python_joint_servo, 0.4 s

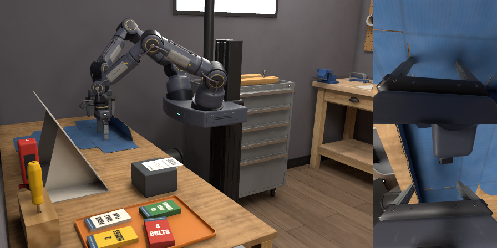R joints -3 50 12 87 -39 52 -52, 529 -112 84, 3 0 -100, 100 0 3, 110. L joints -21 68 -5 70 -20 49 31, 559 15 15, 1 0 -100, -2 -100 0, 110. Torso joints 584. Base. Camera 974 1578 494, -47 -84 -26, -88 48 1
right.servo_j([-0.054, 0.881, 0.216, 1.521, -0.674, 0.913, -0.916])
right.gripper.move(0.110)
left.servo_j([-0.358, 1.195, -0.083, 1.222, -0.345, 0.861, 0.547])
left.gripper.move(0.110)
torso.move(0.584)
base.move(0.000, 0.000, 0.000)

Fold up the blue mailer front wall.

right.servo_j([-0.038, 1.016, 0.203, 1.349, -0.685, 0.917, -0.969])
left.servo_j([-0.372, 1.230, -0.105, 1.204, -0.352, 0.867, 0.578])
torso.move(0.583)
